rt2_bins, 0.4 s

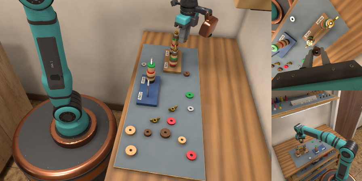R 606 171 176, 0 0 -100, 57 82 0, 25. Camera 497 -712 712, -8 70 -71, 99 12 0

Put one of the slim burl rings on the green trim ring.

0 75 73 139 128 128 128 220
